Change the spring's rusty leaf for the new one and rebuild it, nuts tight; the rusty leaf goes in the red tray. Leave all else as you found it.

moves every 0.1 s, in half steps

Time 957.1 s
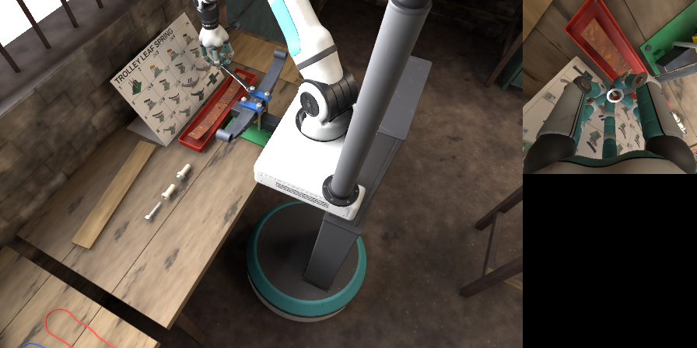C557 R455726525509599492447498415020t500486645i522492646m514521646r491512645l489497645e498598467

Rt502508496
Rt502508496
Rt502508495
Rt502508495
Rt502508495
Rt502508496
R508498504500502500500t502508496
R511498507500506500500t502508496
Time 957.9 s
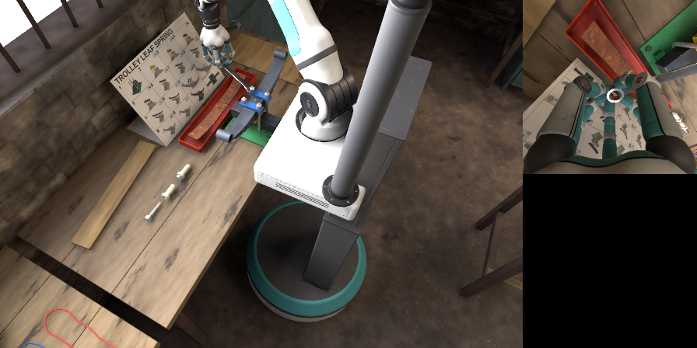C557 R456726525509599492445498416020t500486645i522492646m514521646r491512645l489497645e498598467

R511498507497506499500t502508496
R511498507497506499500t502508496
R508498504500504500500t502508495
Rt502508495
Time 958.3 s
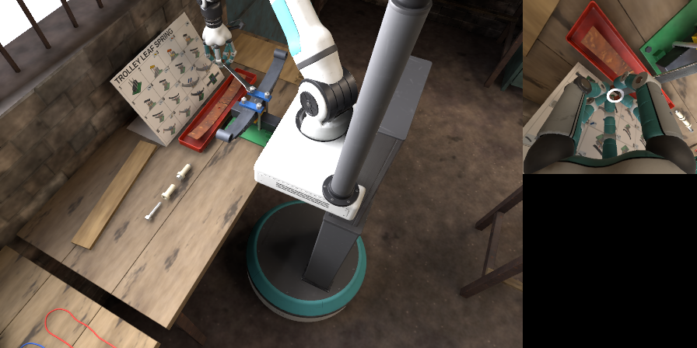C557 R457726526508599492442498419020t500486645i522492646m514521646r491512645l489497645e499599468

Rt502508495
Rt502508496
Rt502508496
Rt502508496
Rt502508496
R507496502499502498500t502508496
R511496507499506498500t502508495
R513498506500506500500t502508495
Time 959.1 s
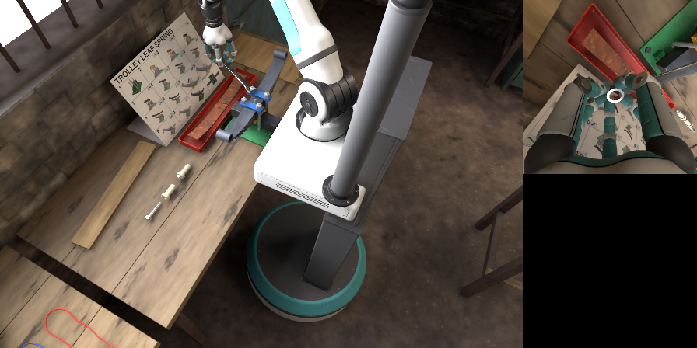C557 R458726527509599492440499420020t500486645i522492646m514521646r491512645l489497645e499599469

R511498507500506500500t502508495
R508498504t502508496
Rt502508496
Rt502508496
Rt502508496
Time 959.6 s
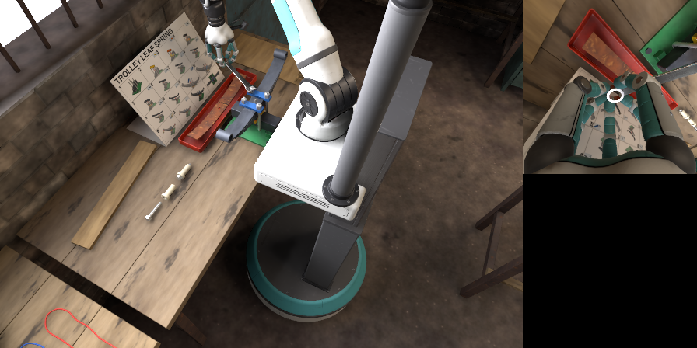C557 R459726528508599491438499422020t500486645i522492646m514521646r491512645l489497645e500599469

Rt502508495
Rt502508495
Rt502508495
R507496502498502501500t502508496
R510496505498506501500t502508496
R513498506500506500500t502508496
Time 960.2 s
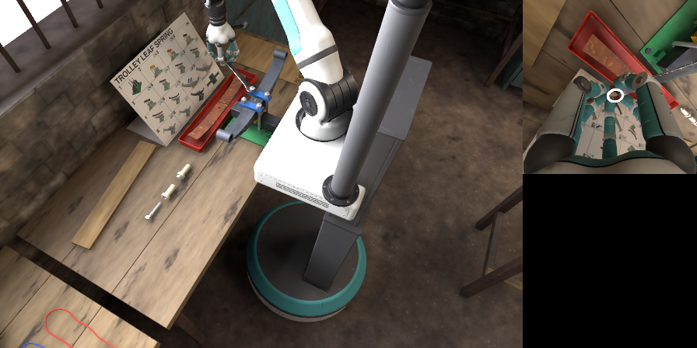C557 R460726529508599491435498424020t500486645i522492646m514521646r491512645l489497645e500599469

R511498507500506500500t502508496
R508496504t502508496
Rt502508496m487473481
Rt502508495
Rt502508495
Rt502508495
Rt502508496
R503498501t502508496
R507498502499502498500t502508496
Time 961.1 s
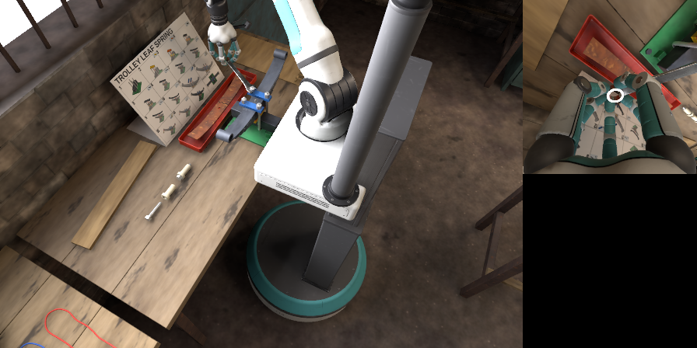C557 R461726529507599491434498425020t500486645i522492646m514521646r491512645l489497645e501599470

R510498505499506498500t502508496
R513498506500506500500t502508495
R513498508500506500500t502508496
R513496506t502508495i474513481
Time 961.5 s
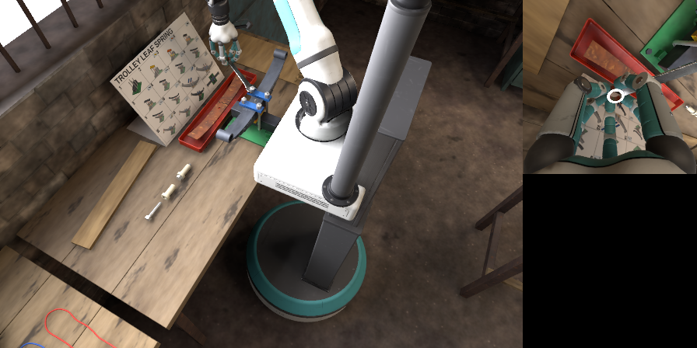C557 R463726530507599491430498428020t500487644i522493645m514522646r491513645l489498645e502599470

Rt502507496r517489489l507503496
Rt502507496
Rt502507496
Rt502506496r517488488
Rt502506496
Rt502506496
R510498505499500498500t502506496
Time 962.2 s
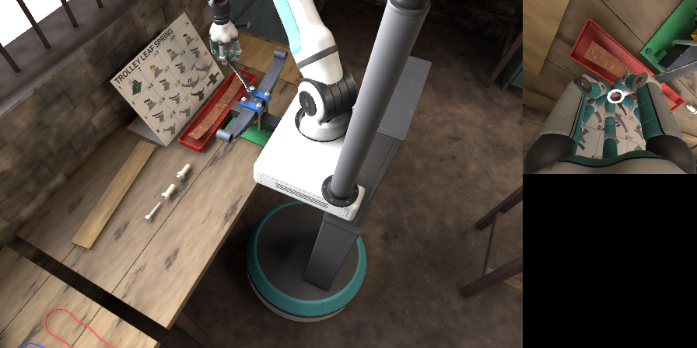C557 R463726530507599490430498429021t500487644i522494645m514523646r491513646l489498645e502599470

R513498506499502498500t502506497
Rt502506497
Rt502506497
Rt502506497i475512482
Rt502506497
Rt502506497
Rt502506497
Rt502506497
R513498506t502506497r518487487
R515498507500502500500t502506497
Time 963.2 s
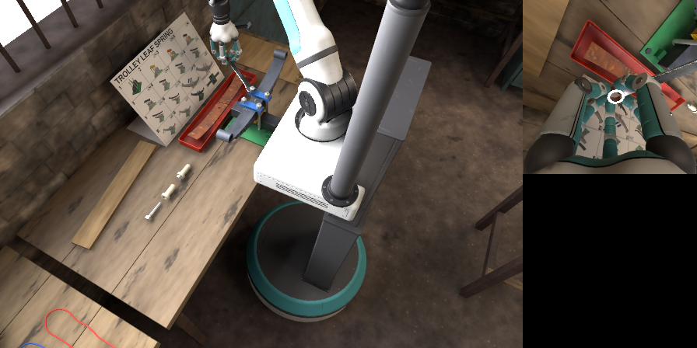C557 R463726530507599490429498430021t500488644i521494645m514523646r491514646l489498645e502599471

Rt502506497
R513498508499500498500t500511492i478506487m486476486r514480484l521504485
hold
R513498506
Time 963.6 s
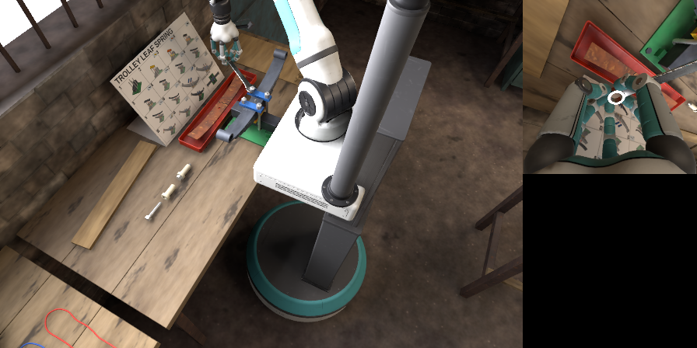C557 R463726531506599490428498431021t500490643i521495645m514525647r490512645l491498644e502599471

Rt500509494r515482485l517504487
Rr516483485
Rr517485486
R507498502501496497500
R499498498502492499500
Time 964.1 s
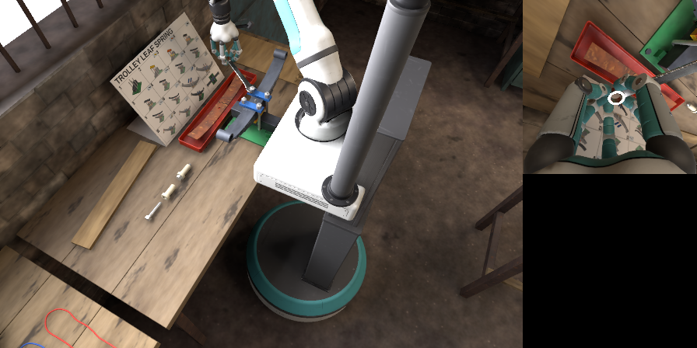C557 R463726530507599490429498429020t500490643i520495645m513525647r489511645l491498643e502599471

R496498495500490500500m487473484r518486486
R494498494500490500500
Rr518488488l516506488
hold
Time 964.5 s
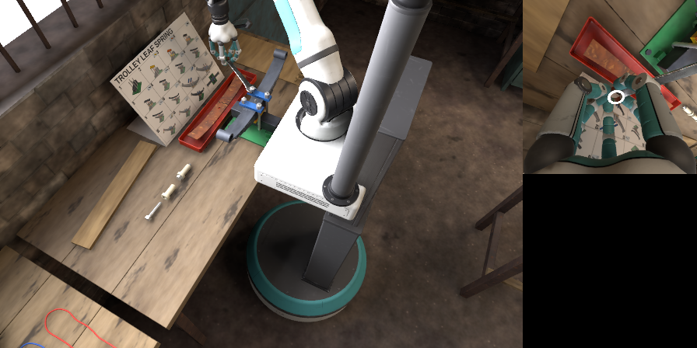C557 R462726530507599490433498426019t500489643i521494645m513524646r490509645l491497643e501599470

Ri477507486m488474485r518490488l516508488
R499498498
hold
hold
R507498502r519491488l515507489
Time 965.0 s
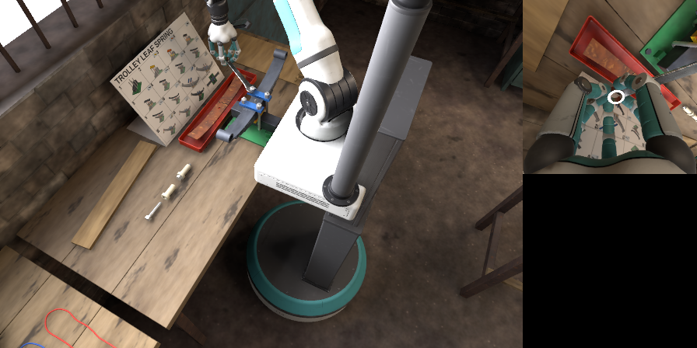C557 R462726530508599490433498426019t500489643i521494645m514524646r490509645l491497643e501599470

R510498503500502500500
R507498502i476506485
hold
R504498499502500499500r520492488
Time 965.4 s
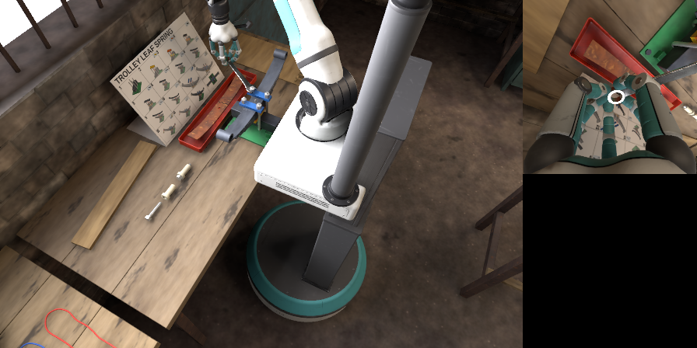C557 R462726530507599490432498427019t500489643i521493645m514524646r490510645l491497644e501599470

hold
R504498499i486511490r519490488l514507490
Ri488512491r519490487
R504498499l513506490
R495496504500498500500i488513491m487473484
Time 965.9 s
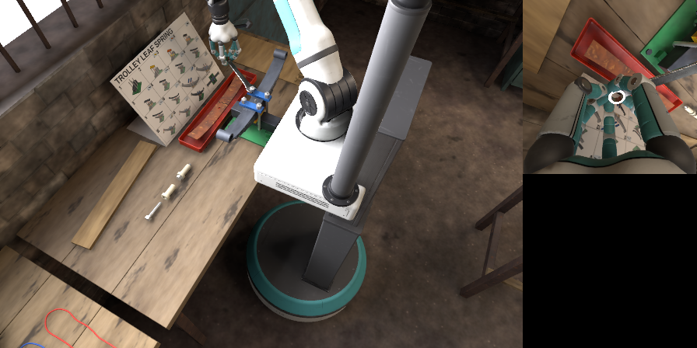C557 R462726530507599490432498427019t500490643i513490642m515524647r491510644l492498643e501599470

R484496510i488514491l513505490
R474492522502498499500m485473484r517489488
R467486532i487516489m483474483r514490489l516503488
R469484534r514489489
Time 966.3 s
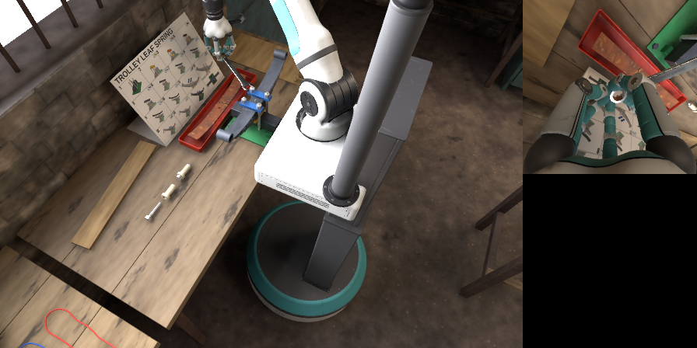C557 R456724535508599490432498426017t500491642i514490643m517524647r493510644l493500642e499602472

R478484522i488517489m483474483l516503489
R489488510t500505497i491517492m484477485r512491491l513502492
R496492501t500502499i495516495m486479488r509494495l509500495
Ri494516494m485478487r510493494l510501494
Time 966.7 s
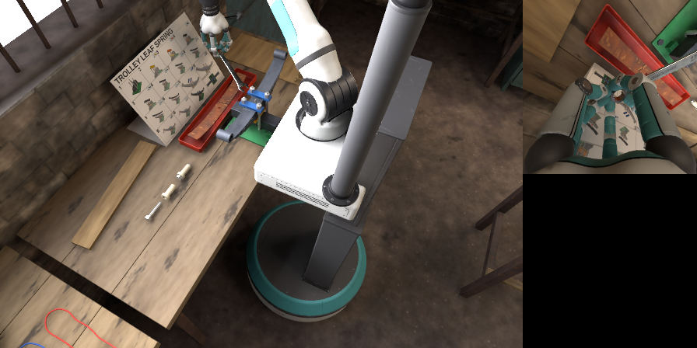C557 R454722538508599491433499426018t500491642i516490644m517525648r493510644l493500642e498604473

Rt500505497i491518491m484476484r511492492l512501492
Rt500507496i485509490m484475485r510485488l515502490
R501498497498500501500t500508495i483509489m484474484r511485487l516503489
R502498495498502501500
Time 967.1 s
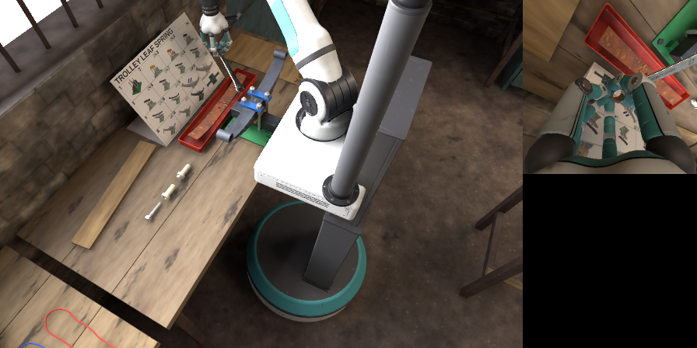C557 R454722538507599491432498426017t500491642i515489643m516524647r493509643l493498642e498604473

R503500490500506500500i485512489
R501502483500512500500m483476484
R500502475498516501500i487513490m482477484l515504489
R500502468497522499500
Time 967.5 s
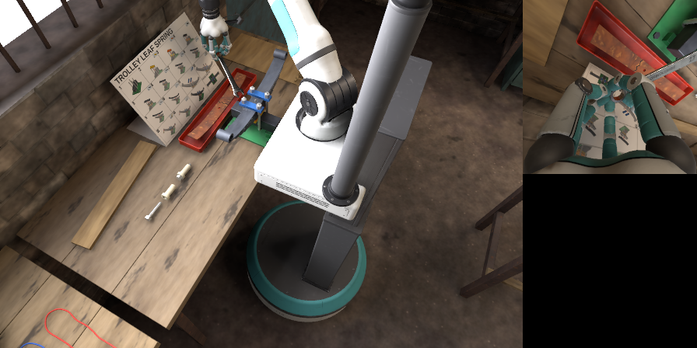C557 R454723534506599490425498434017t500491642i514489643m516524647r493509643l493498642e498603472

R500506462499528498500i487514490
R500508458500530500500
R500506458500530500500
R500506458497530499500
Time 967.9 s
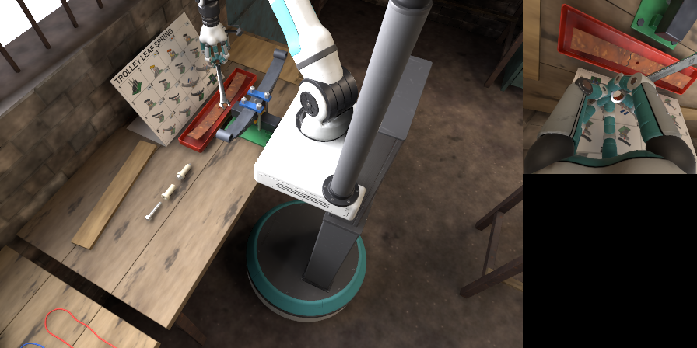C557 R453725525504599489412498452017t500491642i514489643m515524647r493509643l493498642e498599469

R500508458497530499500i487514490
R500506462498526501500r511485487
R500504468498522501500i488514490
R502502476498518501500
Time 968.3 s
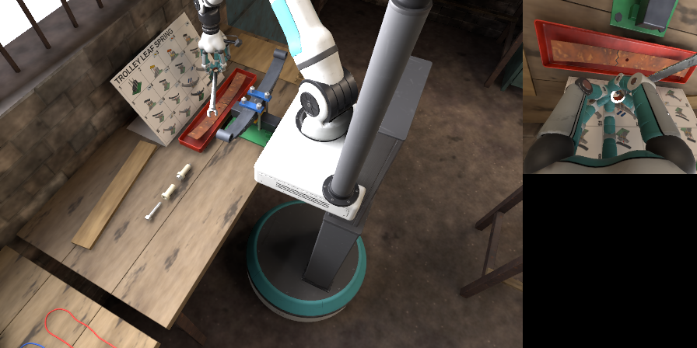C557 R453727517502599488405498470017t500491642i514490643m515525647r492509643l493498642e498597466

R502502482500512500500
R501500489500508500500i488514490
hold
Ri488515490
